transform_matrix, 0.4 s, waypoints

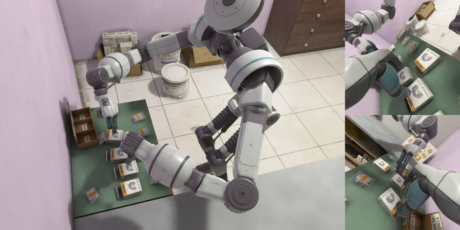R 691 3 900, 5 12 -99, -7 99 12, 42, tips 20 15 148, 22 101 150, 9 54 93. L 649 172 882, 24 -4 -97, 15 99 -1, 73, tips 21 -11 154, 30 -105 155, 6 -105 155. Base. Camera 727 979 2036, -23 -63 -74, -95 31 3
right matrix: -0.996 -0.066 0.055 0.691 -0.059 0.991 0.119 0.003 -0.062 0.116 -0.991 0.900; gripper: 0.042; thumb: 0.020 0.015 0.148; index: 0.022 0.101 0.150; middle: 0.009 0.054 0.093
left matrix: -0.959 0.153 0.237 0.649 0.147 0.988 -0.042 0.172 -0.241 -0.006 -0.971 0.882; gripper: 0.073; thumb: 0.021 -0.011 0.154; index: 0.030 -0.105 0.155; middle: 0.006 -0.105 0.155
base: 0.000 0.000 0.000

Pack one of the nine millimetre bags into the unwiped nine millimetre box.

right matrix: -0.993 -0.114 -0.010 0.548 -0.114 0.994 -0.007 0.013 0.010 -0.006 -1.000 0.884; gripper: 0.044; thumb: 0.020 0.013 0.150; index: 0.022 0.102 0.151
left matrix: -0.954 0.177 0.243 0.672 0.173 0.984 -0.040 0.176 -0.246 0.004 -0.969 0.884; middle: 0.006 -0.104 0.155
